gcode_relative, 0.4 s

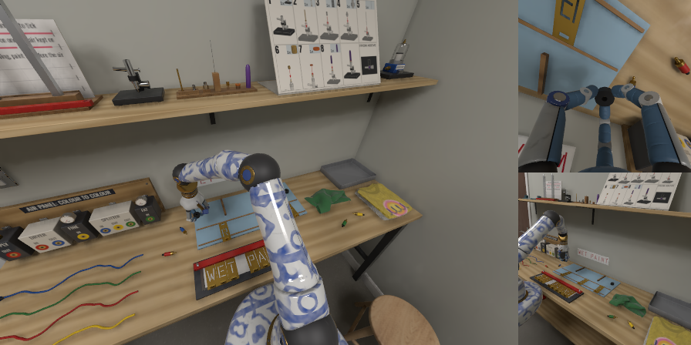R 582 206 943, 11 4 -99, 3 100 4, 24, tips 0 -20 147, 17 10 146, -18 11 146. Base. Camera 21 121 1577, 73 -27 -62, -35 -94 0

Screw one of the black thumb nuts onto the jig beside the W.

G91 G1 X-52.7 Y8.2 Z1.5 A-1.1 B-2.5 C15.6 S9.3
M100 (index) -1.2 -0.3 -0.7
